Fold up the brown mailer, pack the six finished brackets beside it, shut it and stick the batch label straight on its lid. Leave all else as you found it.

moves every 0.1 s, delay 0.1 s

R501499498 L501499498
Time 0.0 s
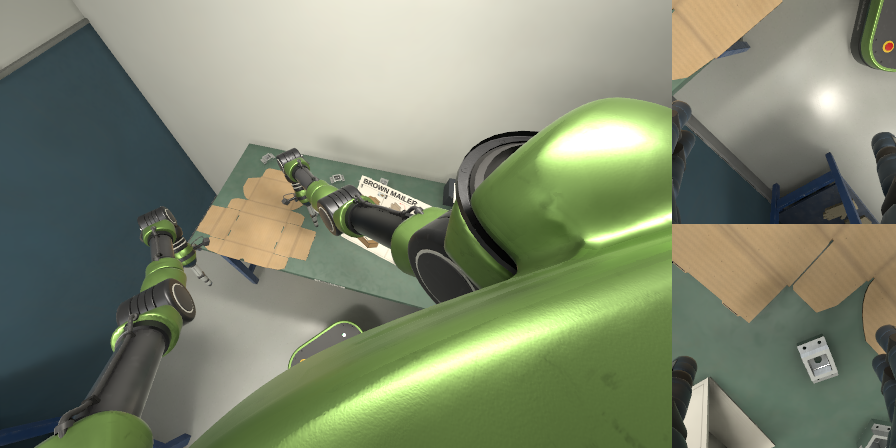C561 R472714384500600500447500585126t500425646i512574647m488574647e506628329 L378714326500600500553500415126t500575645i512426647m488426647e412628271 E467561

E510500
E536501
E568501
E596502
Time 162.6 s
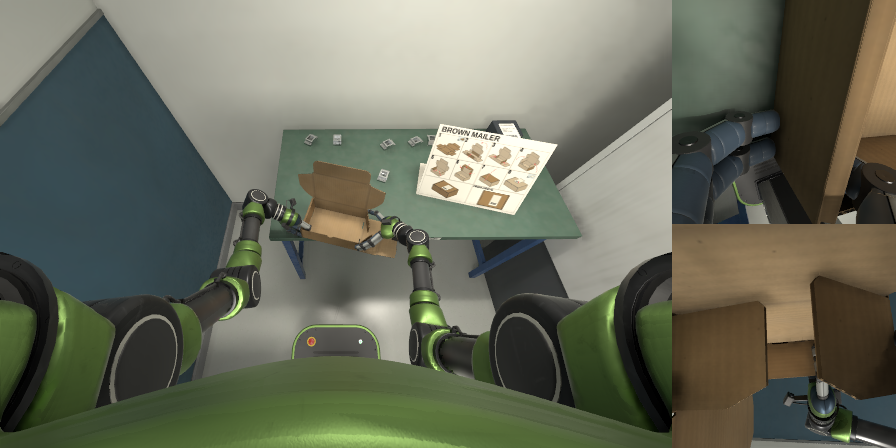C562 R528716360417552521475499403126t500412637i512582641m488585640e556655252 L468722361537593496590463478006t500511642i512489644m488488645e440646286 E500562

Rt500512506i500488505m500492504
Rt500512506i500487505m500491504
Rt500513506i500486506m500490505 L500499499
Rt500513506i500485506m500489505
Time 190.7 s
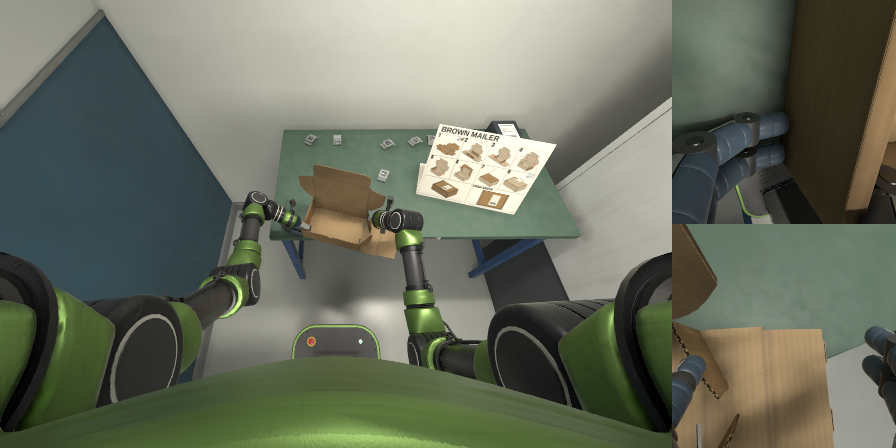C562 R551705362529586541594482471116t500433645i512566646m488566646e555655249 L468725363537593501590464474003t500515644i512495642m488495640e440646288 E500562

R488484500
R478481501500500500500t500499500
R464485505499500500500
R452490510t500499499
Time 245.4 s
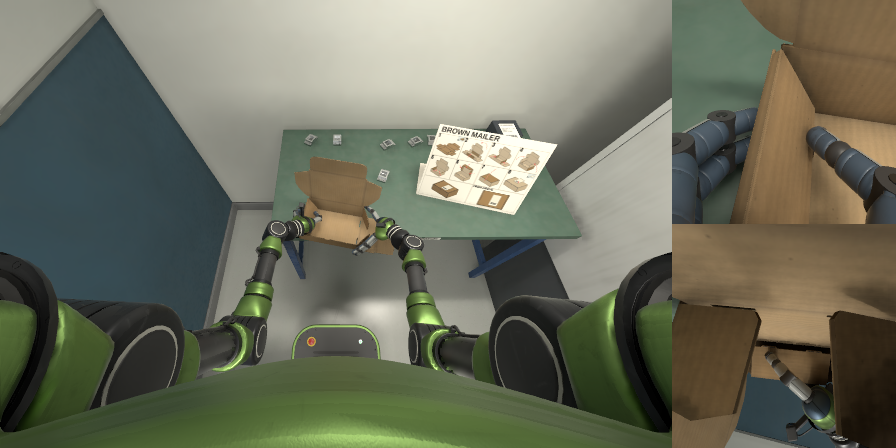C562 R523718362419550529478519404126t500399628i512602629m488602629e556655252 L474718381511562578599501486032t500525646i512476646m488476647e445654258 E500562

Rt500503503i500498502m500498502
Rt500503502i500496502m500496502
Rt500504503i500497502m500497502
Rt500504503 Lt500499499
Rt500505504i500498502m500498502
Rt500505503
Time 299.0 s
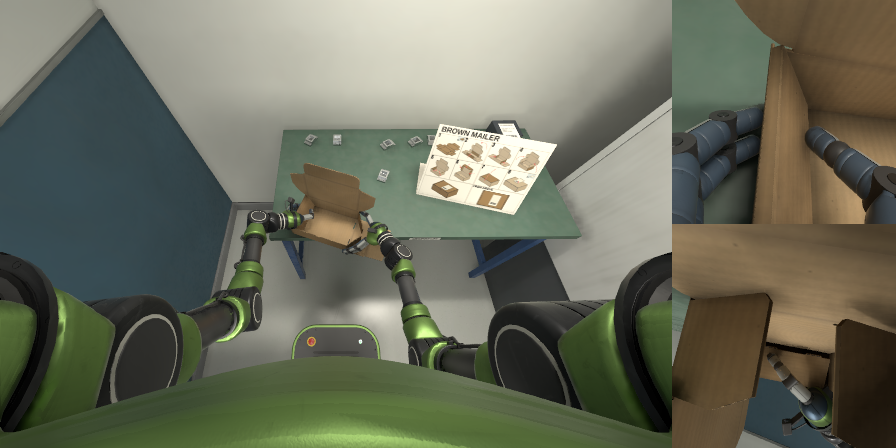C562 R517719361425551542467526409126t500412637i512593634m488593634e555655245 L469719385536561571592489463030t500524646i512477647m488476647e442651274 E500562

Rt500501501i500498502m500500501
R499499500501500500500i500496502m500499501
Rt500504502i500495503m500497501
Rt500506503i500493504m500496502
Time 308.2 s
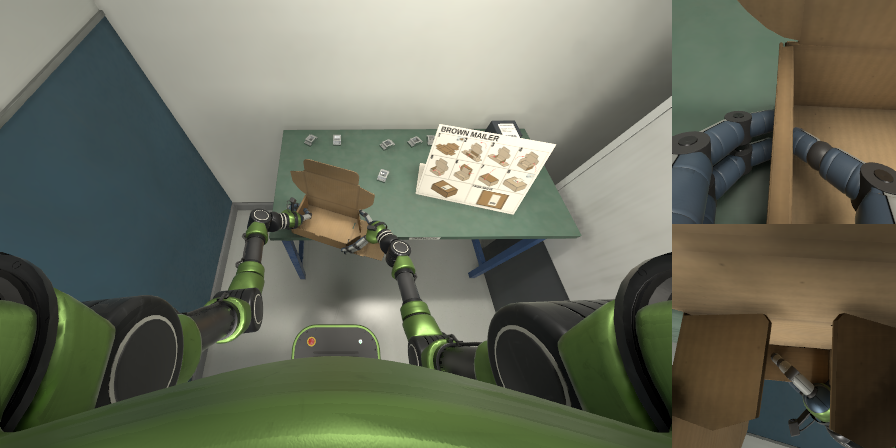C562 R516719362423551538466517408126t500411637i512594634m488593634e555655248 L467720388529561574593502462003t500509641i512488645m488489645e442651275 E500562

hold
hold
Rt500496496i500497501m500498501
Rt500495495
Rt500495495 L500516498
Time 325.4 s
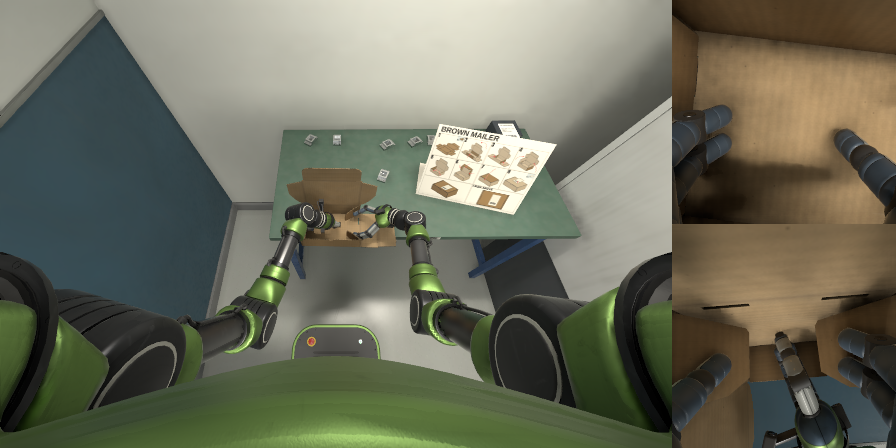C562 R522717367415553500500500400079t500452645i512547647m488548647e559651272 L488722367497595531600504499075t500546646i512455647m488454646e450652269 E500562

R485500501 Lt500504500
R490500501
R496500501
R510500500
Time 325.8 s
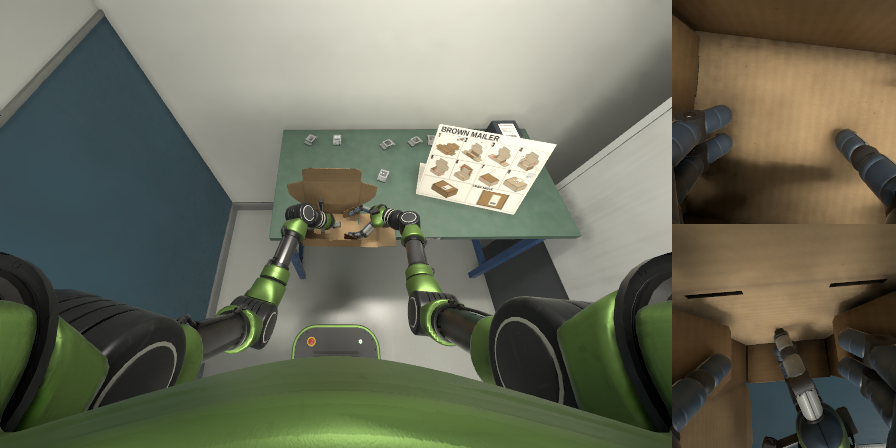C562 R518717367415553500500500400079t500452645i512547647m488547647e557652271 L488722367496595531600504499075t500546645i512455647m488454647e450652269 E500562

R524500500t500498501
R534500500
R537500500
R538500500
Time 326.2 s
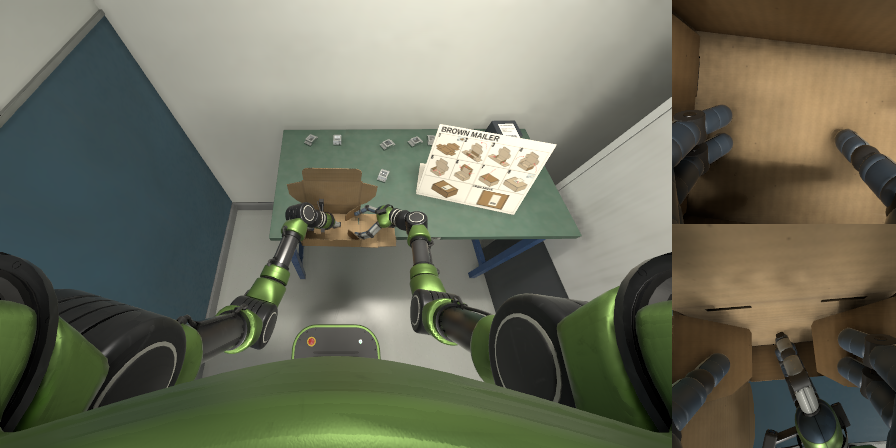C562 R526717367415553500500500400080t500450646i512547647m488547647e559651272 L488722367496595531600504499075t500547645i512455647m488455647e450652269 E500562

R536500500
R525500500t500501500
hold
R503500500 Lt500504501
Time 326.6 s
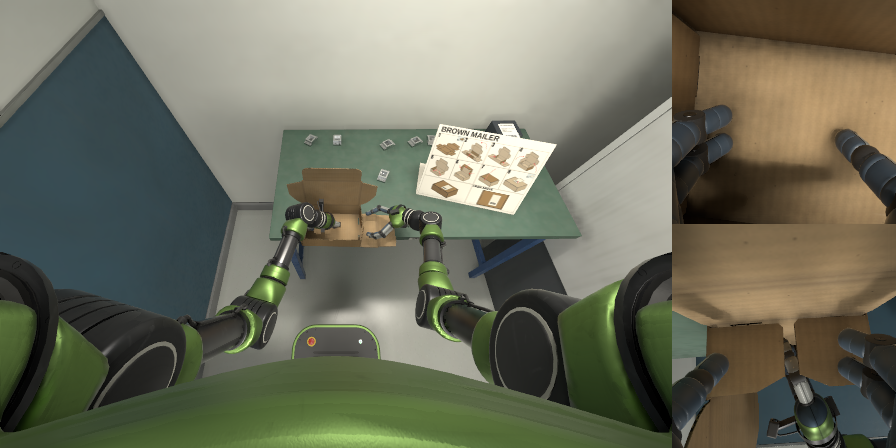C562 R537717366415553500500500400081t500450646i512547647m488548647e562651274 L488722367496595531600504499075t500547645i512455647m488455647e450652269 E500562

hold
hold
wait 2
R500501502
Lt500504500m500500501
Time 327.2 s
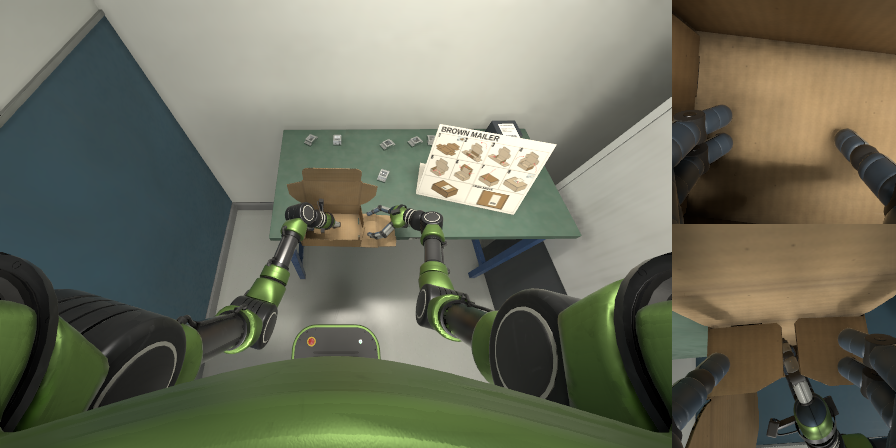C562 R537717366415553500500500400080t500451646i512547647m488548647e563651274 L488722367497595531600504499075t500546646i512455647m488455647e450653269 E500562

hold
R499500501
hold
hold
R492500498500502500500
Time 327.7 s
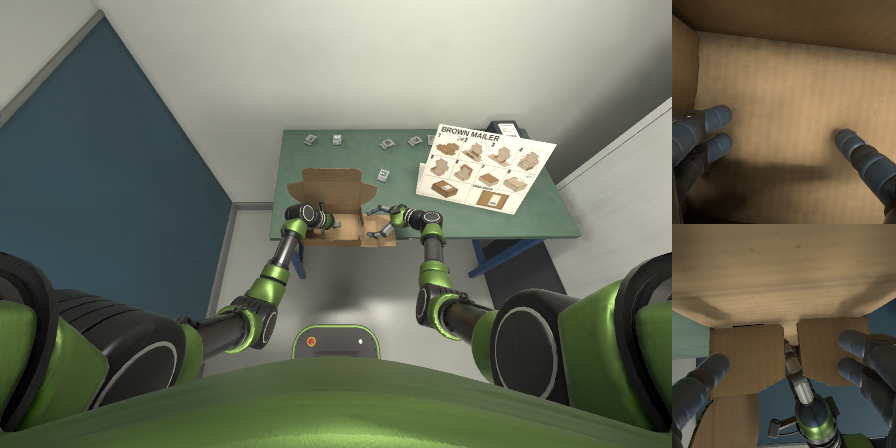C562 R537717367415553500500500400080t500451646i512547647m488548647e563650274 L488722367497595531600504499075t500546646i512455647m488454647e450653269 E500562

R483500496500503500500 Lt500505500
R475501495500503500500
R471501497
R471500500
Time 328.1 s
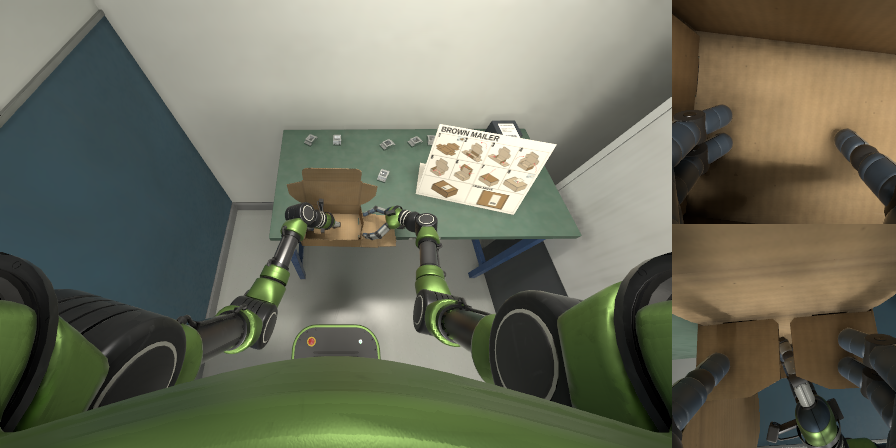C562 R530717366415553502497500400080t500451646i512547647m488548647e560652270 L488722367497595531600504499075t500546646i512455647m488454647e450653269 E500562

R472500501 Lm500500501
R475500501
R478500501t500501499 Lt500505499
R481500501
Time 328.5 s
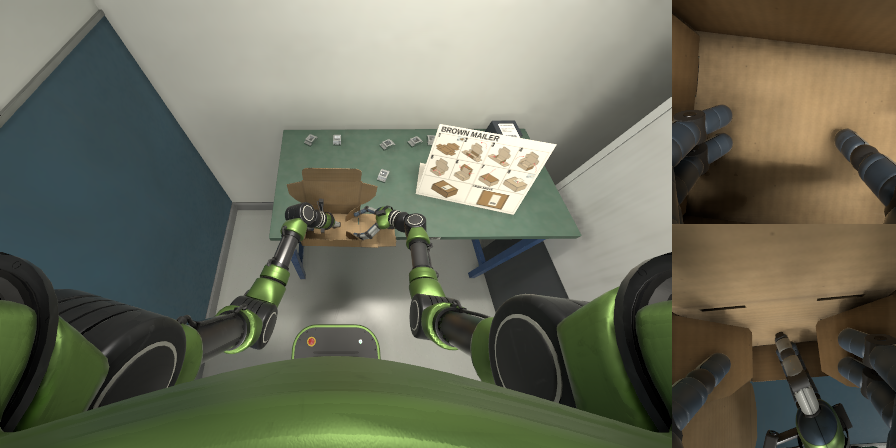C562 R523717366415553502497500400079t500451646i512547647m488548647e558652269 L488722367497595531600504499075t500547646i512455647m488454646e450653269 E500562

R482500501
R488500500t500499500 Lt500504500
R493500500
Rt500498500
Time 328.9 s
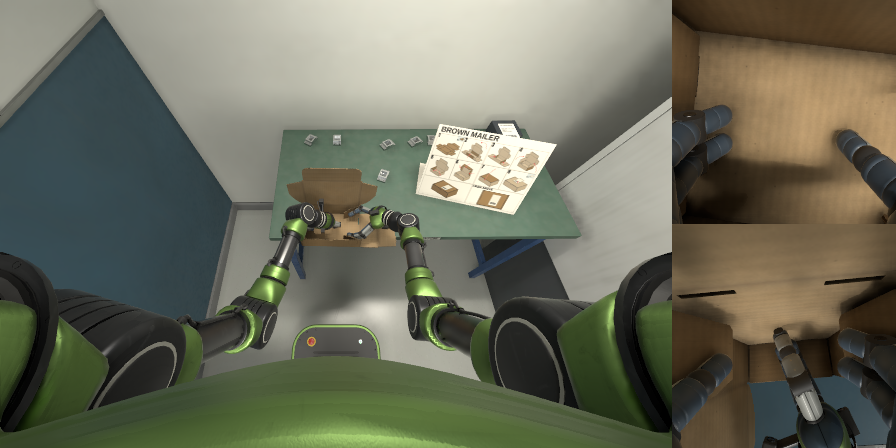C562 R517717366415553502497500400078t500452645i512547647m488547647e557652269 L488722367496595531600504500076t500547645i512455647m488454646e450652269 E500562

hold
hold
R499501501t500496501i500503500m500504500 Lt500503501
Rt500495501i500504500m500505500
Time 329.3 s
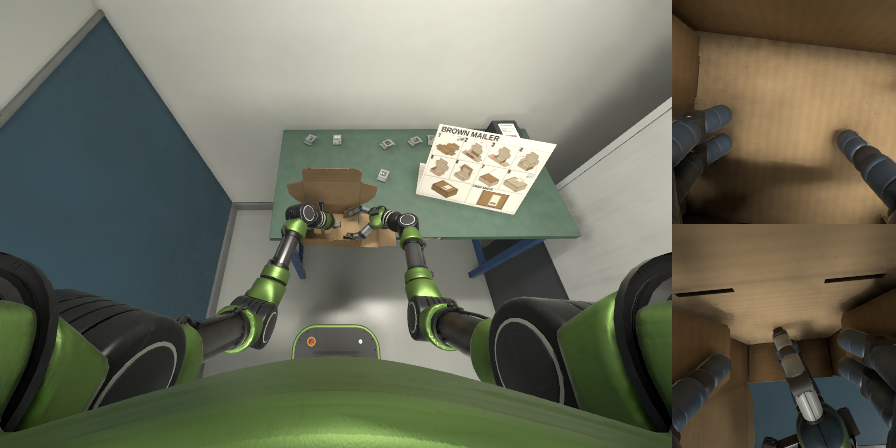C562 R517717366415553502497500400079t500451645i512547647m488547647e557652269 L488722367496595531600504500076t500547645i512455647m488454646e450652269 E500562

R498501502t500492500i500506500m500508500
Rt500493500m500507500
R498500502t500491499i500506500m500510499
Rt500492499i500504500m500508499
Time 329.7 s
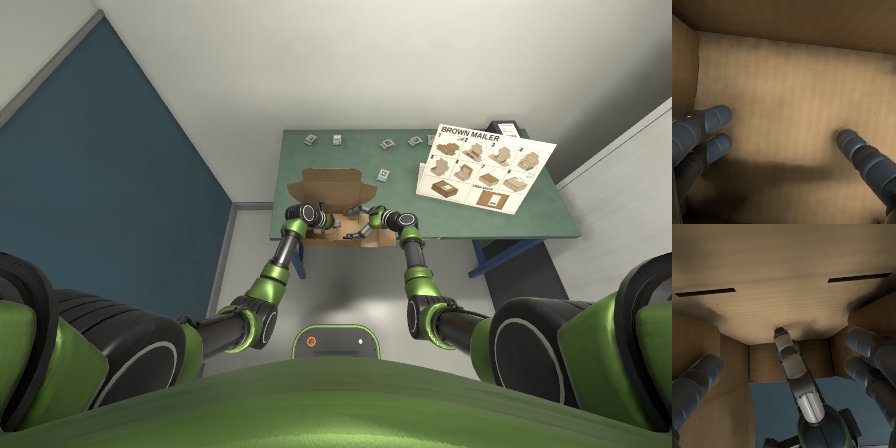C562 R517717367415553502497500400092t500444646i512553647m488554647e557652269 L488722367497595531600504499076t500547645i512455647m488454646e450652269 E500562

Rm500507499 Lm500500502
hold
Rt500501500i500498500m500499500
Rt500508501i500494501m500493501 Lt500503501
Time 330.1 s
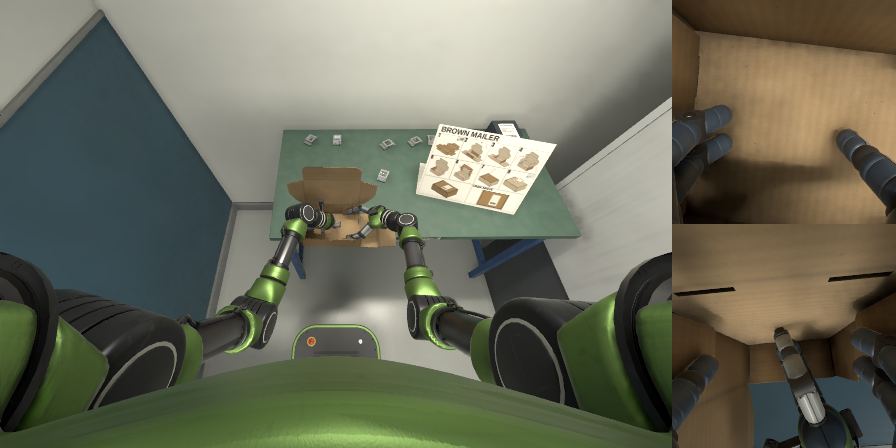C562 R516717367415553502497500400099t500442646i512556647m488559647e557652269 L488722368496595531600504499076t500547646i512455647m488454647e450652269 E500562

Rt500514501i500490501m500488501
Rt500514500i500490500m500488500
Rt500506500i500496500m500494500 Lt500503500
Rt500498500i500502500m500501500
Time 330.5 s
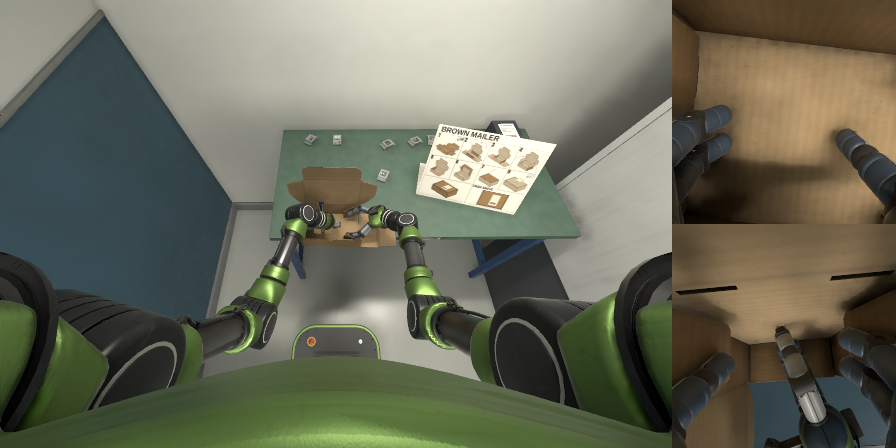C562 R516717367415553503497500400075t500455646i512546647m488547647e557652270 L488722367497595531600504499075t500547646i512455647m488454647e450652269 E500562

Rt500493500i500505500m500505500
Rt500492500i500506500m500506500
Rt500493499i500505499 Lm500500501
Rm500504499
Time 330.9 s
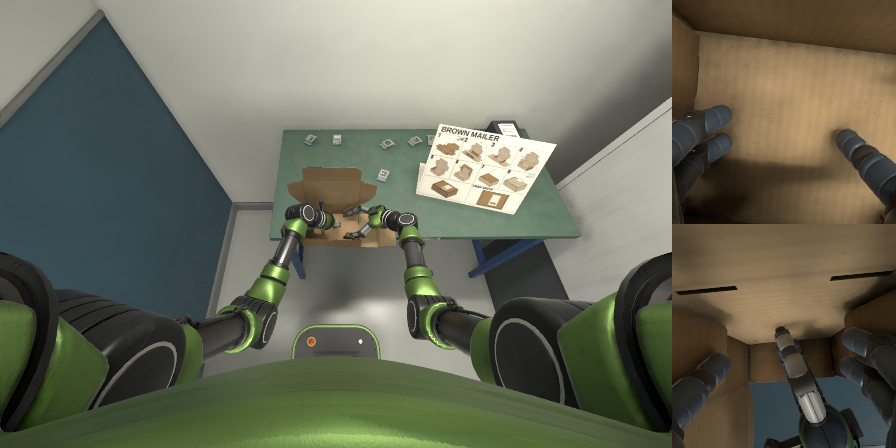C562 R516717367415553503497500400084t500450646i512551648m488550647e557652270 L488722367496595531600504499075t500547646i512455647m488454647e450652269 E500562

Rt500496499m500504499
Rt500497500i500502500
Rt500497500 Lt500502500
Rm500503500
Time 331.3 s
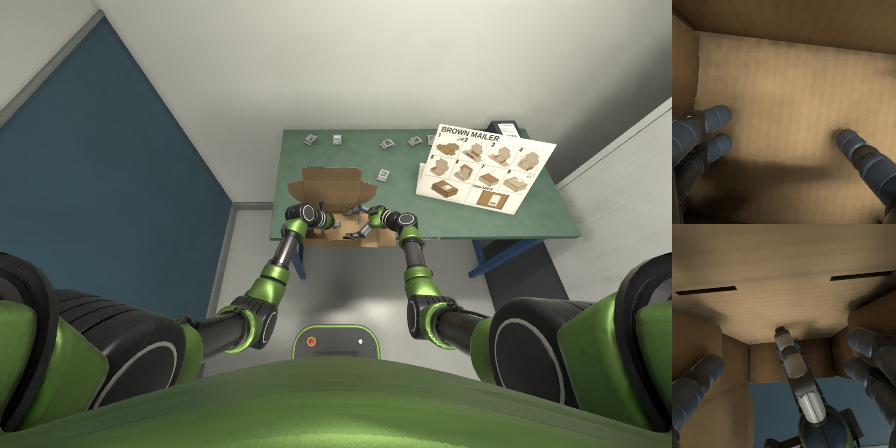C562 R516717367415553503497500400090t500446646i512554647m488552647e557652269 L488722367496595531600504499076t500547646i512455647m488454647e450652269 E500562

Ri500501500
Rt500506500i500492500m500493500
R499500501t500517499i500484499m500486499 Lt500502500m500500501
R499500503t500529497i500476499m500477499
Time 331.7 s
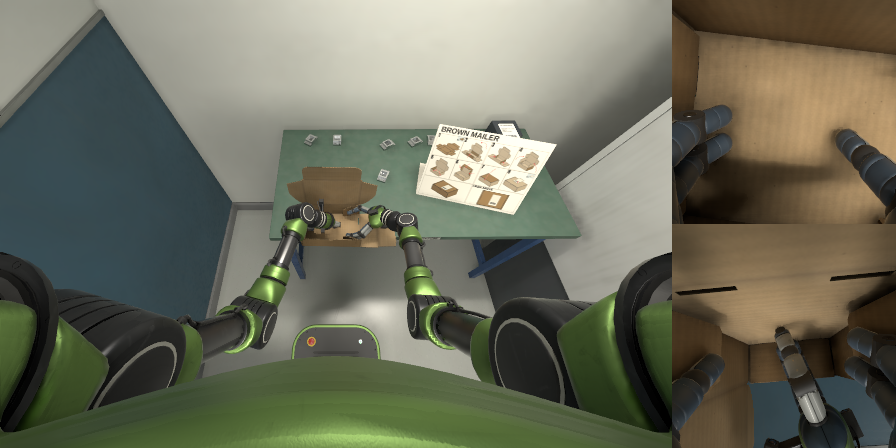C562 R516717367415553503497500400085t500448646i512551647m488550647e557652269 L488722367496595531600504499075t500547646i512455647m488454647e450652269 E500562

R499500504t500533493i500474497m500474497
R500500505t500517497i500486499m500486499
R500501504t500498501i500499500m500500501 Lt500502500m500500501
Rt500485504i500510502m500511502
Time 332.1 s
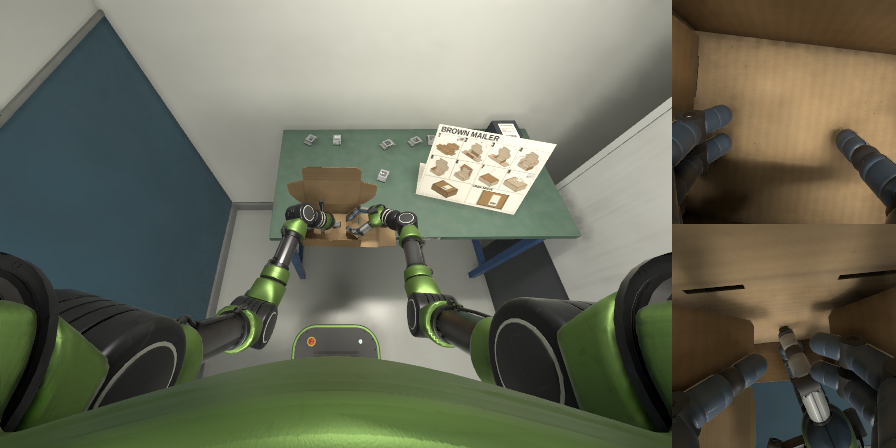C562 R516717368415553503497500400030t500479641i512527645m488526645e557652271 L488722367496595531600504499075t500547645i512455647m488454646e450652269 E500562

Rt500483503i500513501m500513501
Rt500486502i500512501m500512501
Rt500489501i500509500m500509500
Rt500491500i500506500m500507500
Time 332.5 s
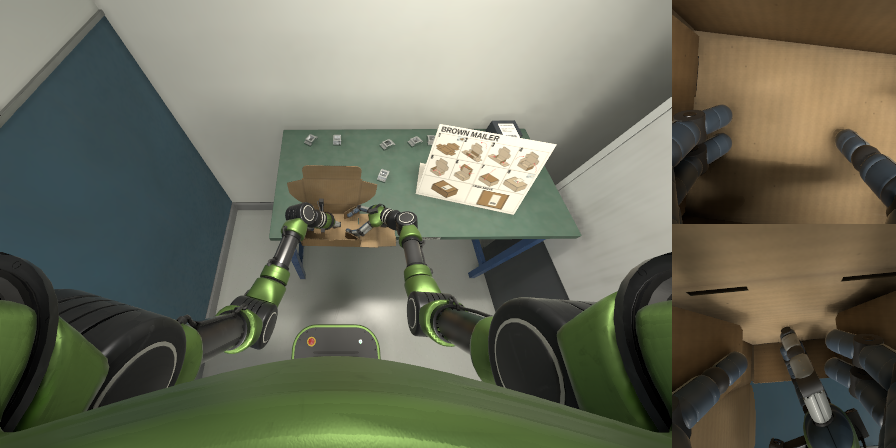C562 R516717368415553503497500400060t500463646i512540647m488539647e557652271 L488722367496595531600504500076t500547645i512455647m488454646e450652269 E500562

Rt500493500i500504500
Ri500503500m500504500
Rt500496500
Ri500502500m500503500
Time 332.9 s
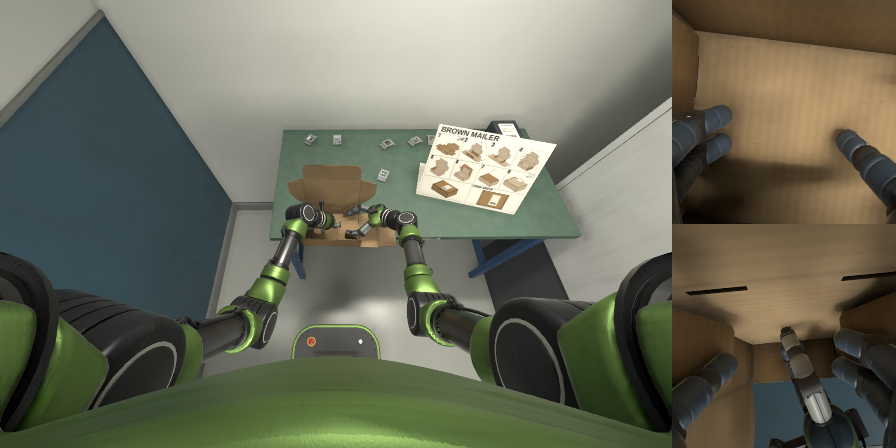C562 R516717368415553503497500400071t500457646i512545647m488544647e557652271 L488722368496595531600504500076t500547645i512455647m488454646e450652269 E500562

Rt500497500
hold
R501500501t500497500
R512500498
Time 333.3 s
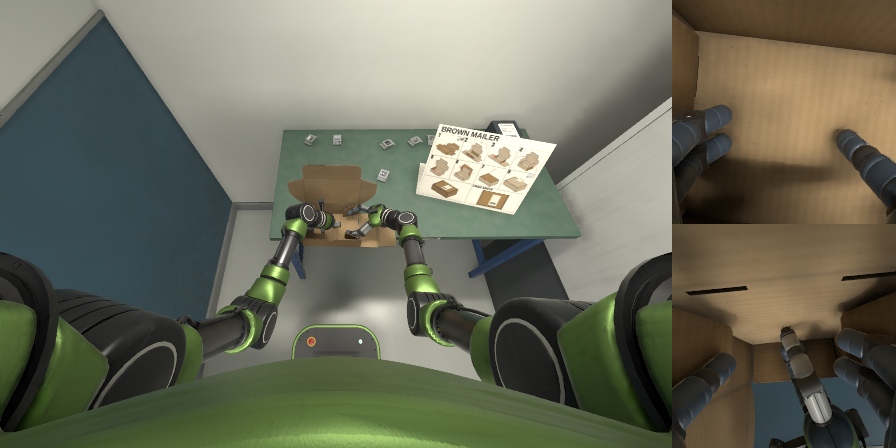C562 R516717368415553503497500400073t500455646i512546647m488545647e557652271 L488722368496595531600504500076t500547645i512455647m488454646e450652269 E500562

R526499494m500502500
R539499491i500501500
R546497490
R550497489501502499500 Lm500501502
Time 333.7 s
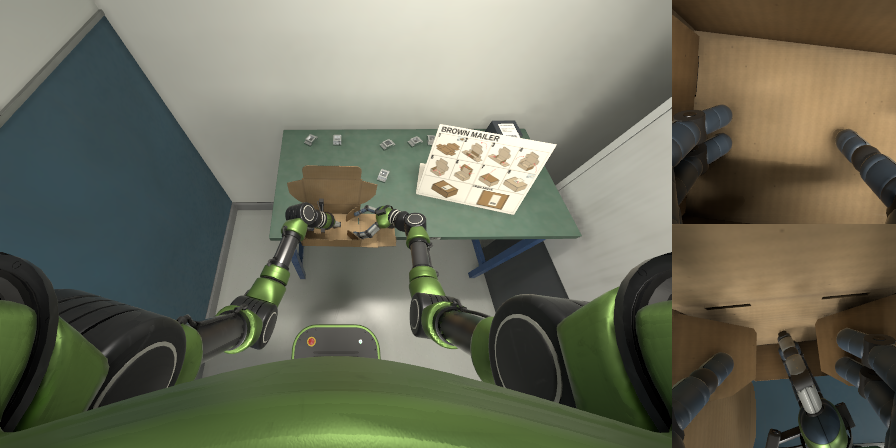C562 R525716366415553503496500400076t500453646i512546647m488546647e558652270 L488722367496595531600504500076t500547645i512455647m488454646e450652268 E500562

R552497486504506499500 Lt500502501
R551499480507512499500t500504500i500497500m500497500
R547502474510516499500t500501500i500498500m500498500
R545505470511519499500t500505500i500496500m500496500 Lt500502501m500501501
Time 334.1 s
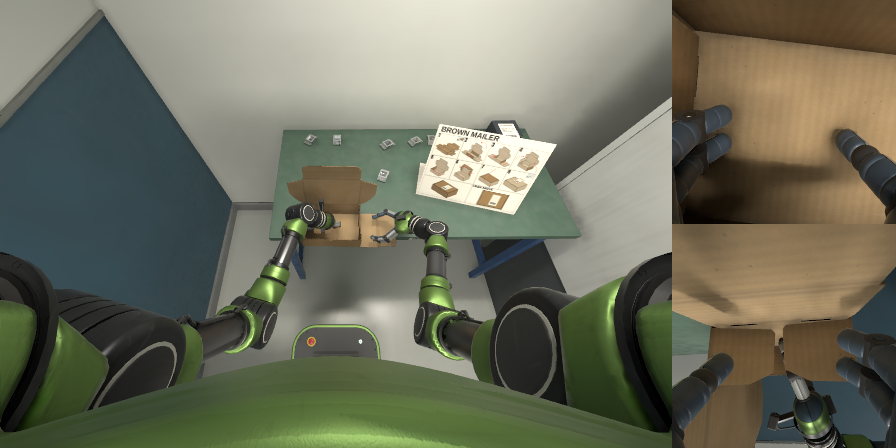C562 R543716361416553513488505401074t500454646i512546647m488545647e560653264 L488722367496595531600504500075t500547646i512455647m488454647e450652268 E500562

R543507469512520498500t500515498i500488499m500488499
R536513469513521499500t500503500i500498500m500498500
R527521470513521498500t500497500i500501500m500502500 Lt500502500
R520528470513521499500i500505500m500505500
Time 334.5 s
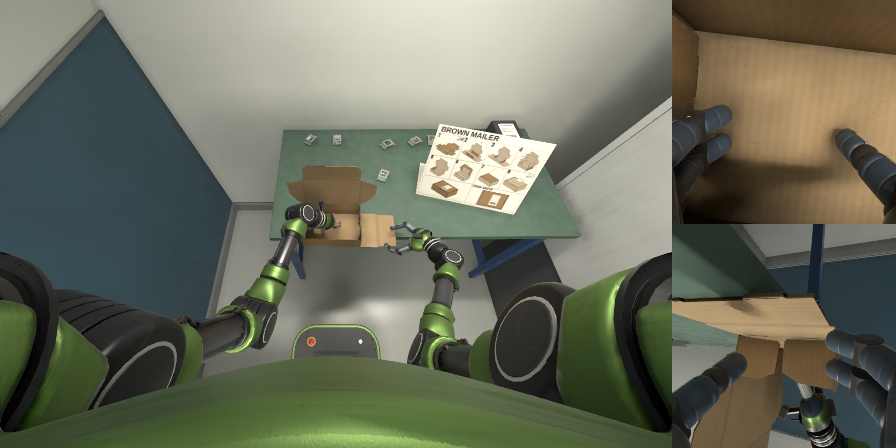C562 R557718351424551540465520408060t500462645i512539647m488539647e555655248 L488722368497595531600504499075t500547646i512455647m488454647e450652269 E500562

R515532471512520498500t500495500
R507538479510516499500 Lm500501501
R497541491507511499500
R484532500
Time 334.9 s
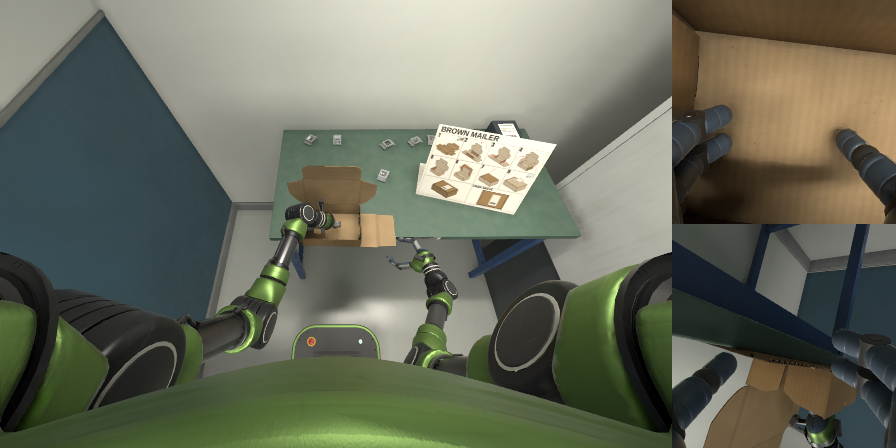C562 R562729342435545562447532421070t500456646i512543646m488543647e550654241 L488722368497595532600504499076t500547646i512455647m488454647e450652269 E500562

R473517504501503499500
R473497503
R479482502 Lt500502500
R487471502
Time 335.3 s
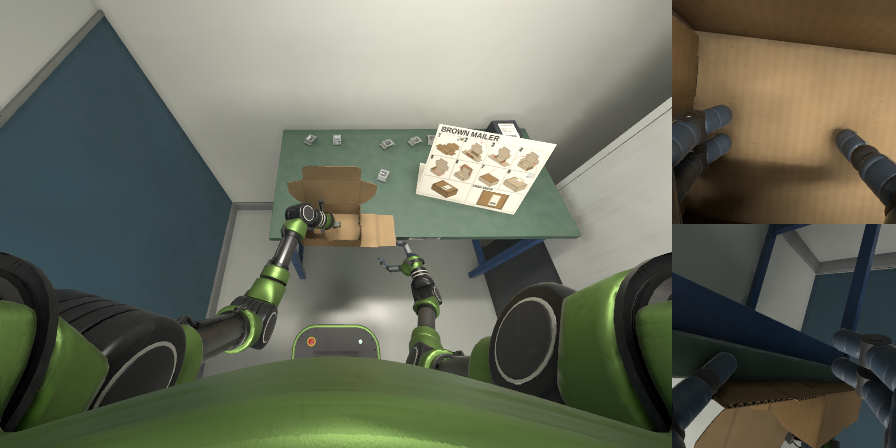C562 R554733343438544565445534424071t500456646i512543646m488543647e551654239 L488722368497595531600504499075t500547646i512455647m488454646e450652269 E500562

R490467503
R490465506
R489465509t500499500i500501500m500501500
R488469511503497495500t500498500
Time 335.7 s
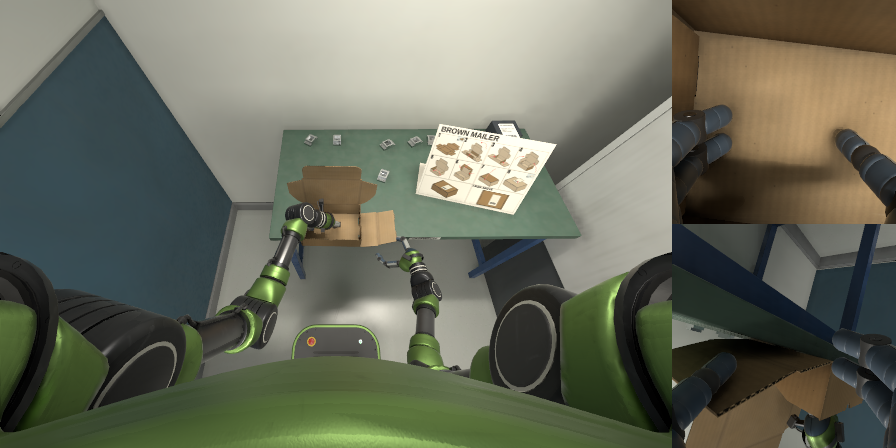C562 R551723345438544565445534424071t500456646i512543646m488543647e548653232 L488722368497595531600504500075t500547645i512455647m488454646e450652269 E500562

R488475511506494489500t500496500i500503500m500503500
R489480511508492483500
R489483509509492481500t500496499i500503500m500503500
R488486507510494480500 Lt500501500m500502501
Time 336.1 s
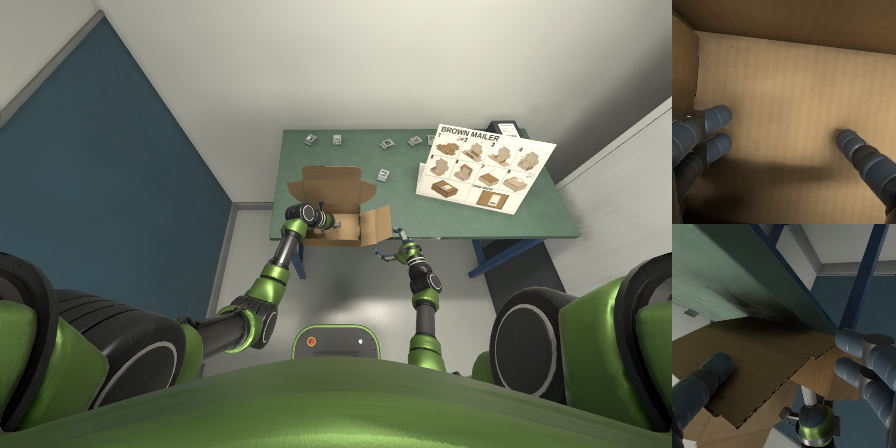C562 R547715348440549564455545423076t500453646i512545646m488545647e548653228 L488722368496595531600504500075t500547645i512455647m488454646e450652269 E500562

R487488505511496480500t500496500i500502500m500502500
R485489504513498480500t500497500
R485489503513499480500t500497500i500502500m500502500
R485490503513500480500
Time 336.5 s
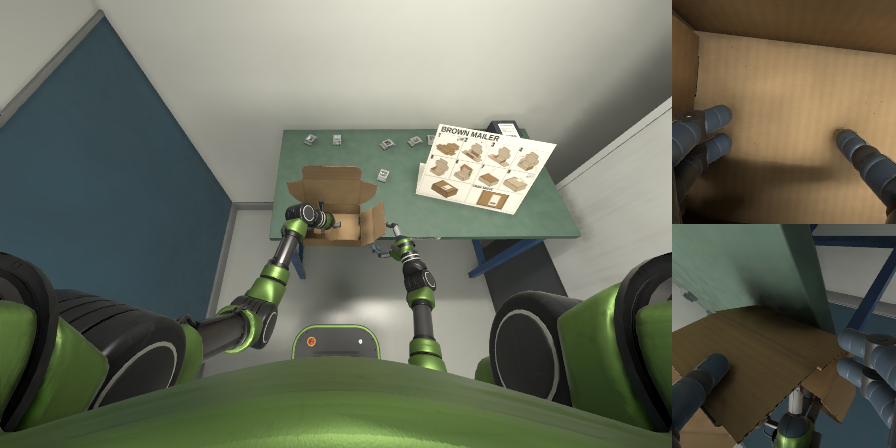C562 R542710350451554569474566430081t500450645i512547647m488547647e551652224 L488722368496595531600504500076t500547645i512455647m488454646e450652269 E500562

R486490502513500480500 Lm500502502
R490493502510500485500
hold
hold
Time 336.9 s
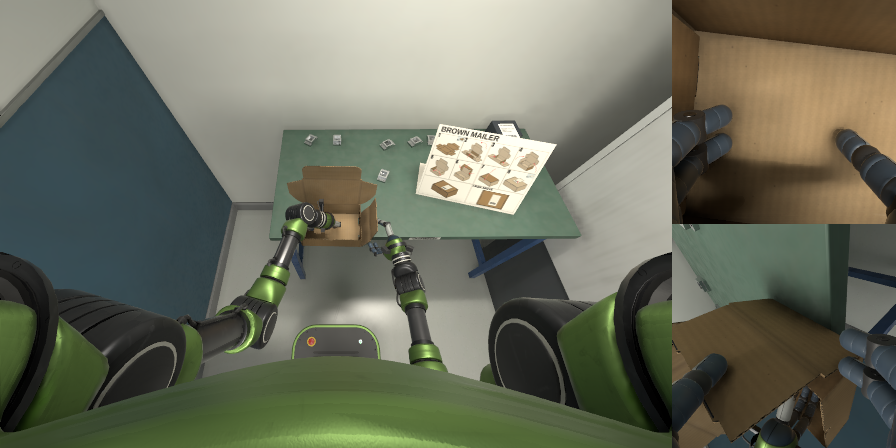C562 R539707351461554575487577438083t500449645i512548647m488548647e553651222 L488722368496595531600504500076t500547645i512455647m488454647e450652269 E500562

Rt500500501
hold
Rt500501501
R497499503501499497500i500501500m500501500
R491497508505495492500 Lm500502501
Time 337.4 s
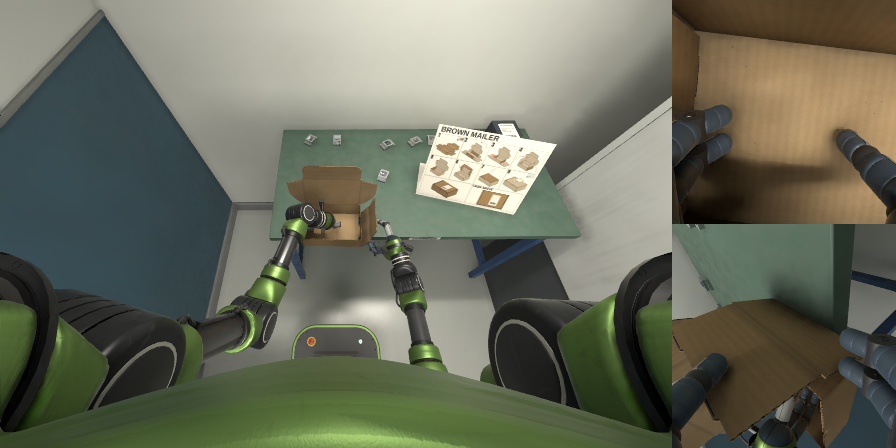C562 R539707351462553576487578439082t500449646i512548646m488548647e553651222 L488722368496595531600504500076t500547645i512455647m488454647e450652269 E500562

R485494513509492486500t500499500i500502500m500502500
R481493516511490483500
R481493517511490482500t500498499m500502500
R482496516509491481500t500498499i500501500
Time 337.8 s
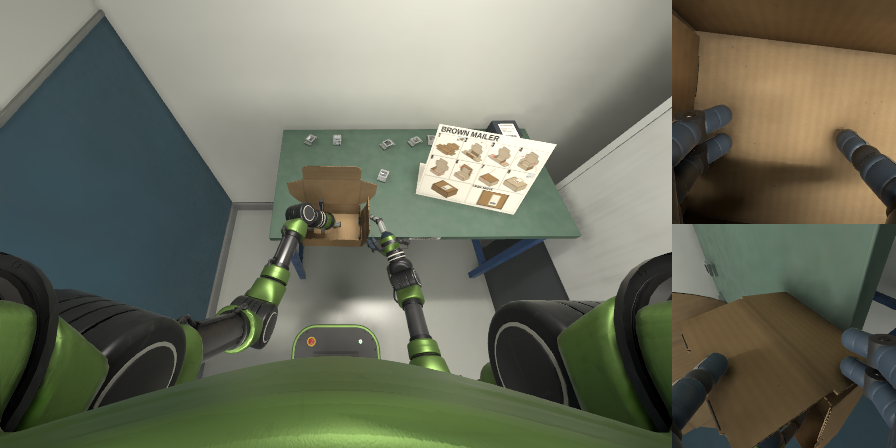C562 R535705355464552578505584446084t500449646i512550647m488550647e554652225 L488722368496595531600504500076t500547645i512455647m488454647e450652269 E500562

R483498515508491480500t500497499i500502500m500502500
R484500515507491479500
R485502514506491479500t500499500i500501500m500501500 Lt500500501
R487504514505492478500
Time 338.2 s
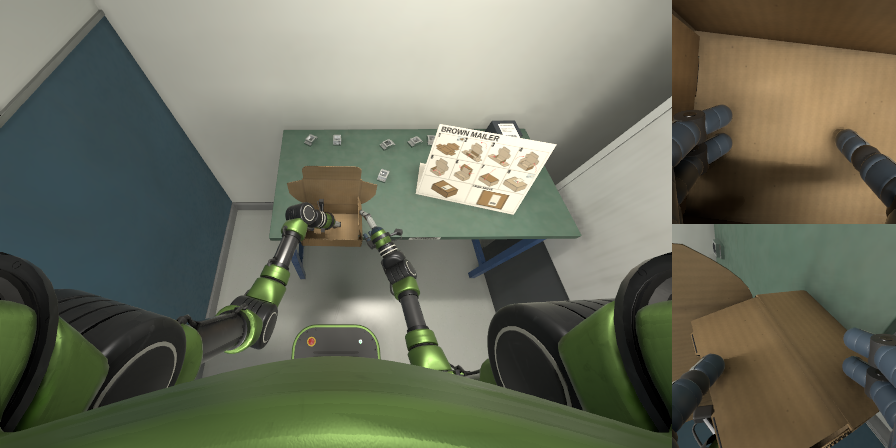C562 R529704360468553579531584456088t500447645i512551647m488551647e556653230 L488722368496595531600504500076t500547645i512455647m488454647e450652269 E500562

R488506512503492478500t500503500i500498500m500499500
R488506513502491478500t500507500i500495500m500496500
R489507511501491478500t500514500i500490500m500490500
R490509511500491478500t500524498i500483499m500482499
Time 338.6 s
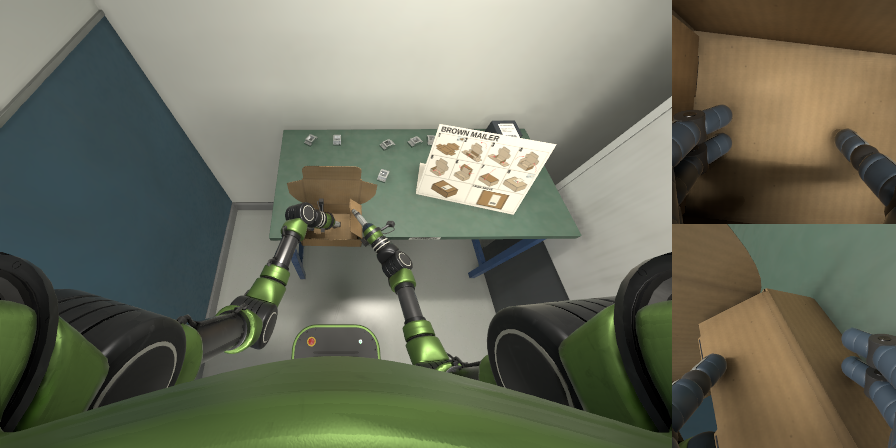C562 R525706364474557578556575464082t500450645i512548647m488549647e556654235 L488722368497595532600504499075t500547646i512455647m488454647e450652269 E500562

R492510509499492478500i500485499m500484499
R492510508498492478500t500495501i500503500m500501500 Lt500501500
R492510507497492479500t500489502i500506501m500502501 Lm500503501
R494510507497492480500t500486502
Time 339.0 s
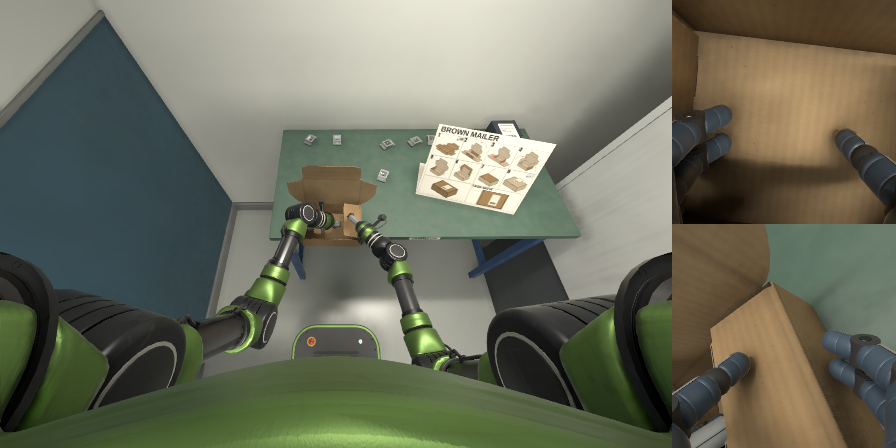C562 R523709367483563576576557470061t500463645i512538646m488542646e556654239 L488722368497595532600504499075t500546646i512455647m488454647e450652269 E500562

R496511505497493482500t500496500i500499500m500497500
R498510504498493484500t500505500i500496500
R498510503498494485500t500517498i500489499m500490499
R499509503498494486500t500527495i500482497m500483498
